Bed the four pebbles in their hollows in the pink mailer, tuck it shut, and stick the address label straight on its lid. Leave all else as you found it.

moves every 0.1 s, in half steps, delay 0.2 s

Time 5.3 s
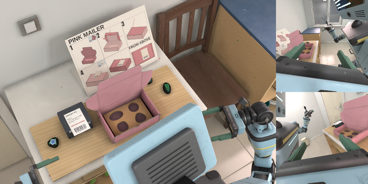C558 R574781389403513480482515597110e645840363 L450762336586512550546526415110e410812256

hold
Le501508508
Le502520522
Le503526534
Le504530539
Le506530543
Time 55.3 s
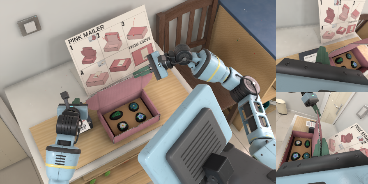C558 R504779445410540481459442571002e622786435 L446789422500557582600500500000e445788307

R502516500535502517500
R500518502533502517500
R500518502533502517500
R500518502533502517500
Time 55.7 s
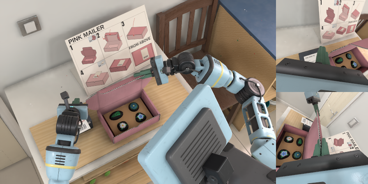C558 R505780444405530490469421553002e628790435 L446789422500557582600500500000e445788307

R500520502531502517500
R500520504531502517500
R500520504531502517500
R500522504531502517500
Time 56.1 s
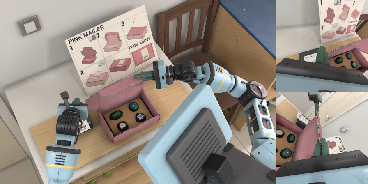C558 R505781444402518497482407532002e631795434 L446789422500557582600500500000e445788307

R500522504531502517500e511522495
R499524506531502517500
R499524506531502515500
R499524508529502515500
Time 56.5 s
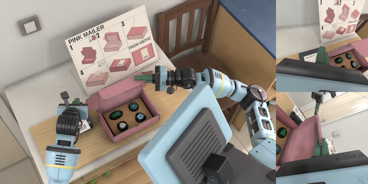C558 R505782443400504500496400508002e634800433 L446789422500557582600500500000e445788307

R499524508529502515500
R497526508529502517500
R497526510529502517500
R497526510523502512500
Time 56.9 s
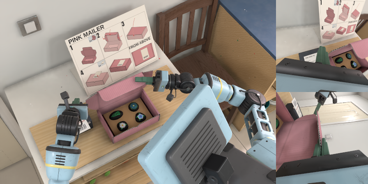C558 R505784443400491499509402484002e634809431 L446789422500557582600500500000e445788307

R497524510515502509500
R497524508506502505500
hold
hold
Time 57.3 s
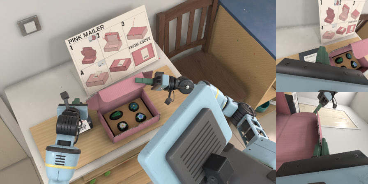C558 R505784443402480495521409465002e627825424 L446789422500557582600500500000e445788307

R499518506489502493510
R501514506479502488516
R504502504473502485500
R506490503469500483508
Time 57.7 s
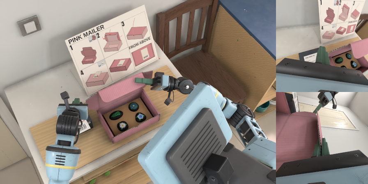C558 R505785444402480496520408465010e627825424 L446789422500557582600500500000e445788307

R510488501466500481500e539396534
R516490501466500481506e538400526
R522490504468500481500e535426513
R526490502468500481505e526446506
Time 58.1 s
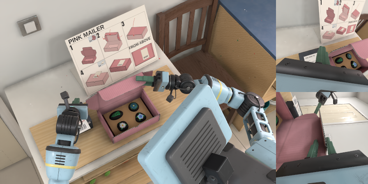C558 R506784444400491499509401486027e635808431 L446789422500557582600500500000e445788307

R526488500468500481500e524462502
R528486499468500481500
R532484501468500481500
R538480504468500481500
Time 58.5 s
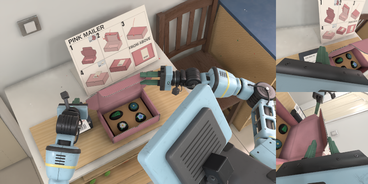C558 R511782444400505500495401510038e641795433 L446789422500557582600500500000e445788307

R543480508465502483500
R545482512463506487494
R542490522461516490500
R539500530461526492491
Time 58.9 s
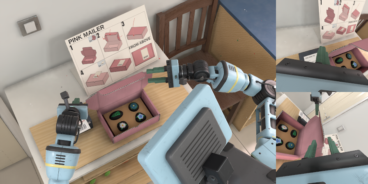C558 R519778445402519498482408534038e646789432 L446789422500557582600500500000e445788307

R537508536458532494500
R535512537458536496493
R531514537458536496500
R529514537458536496494
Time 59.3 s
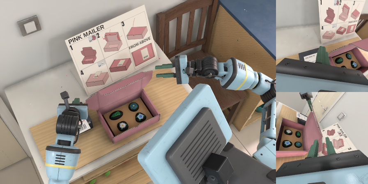C558 R528778451404525508485423562025e654785430 L446789422500557582600500500000e445788307

R523516536456536498500
R515518534456536498496
R505518531458538496500
R495518528458538496500e473486510
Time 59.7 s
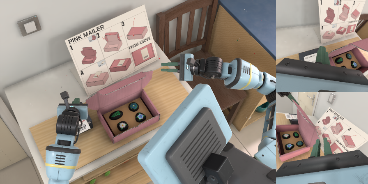C558 R534781459409533524504447585012e657783429 L446789422500557582600500500000e445788307

R484520525458536496500
R474520522458536496494
R470518517462532496500
R473514514466528497500
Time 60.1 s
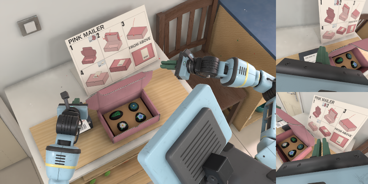C558 R533785465418544536527475593006e652780431 L446789422500558582600500500000e445788307

R479512510474522498500
R483510506482516498500
hold
R498502502498504500500
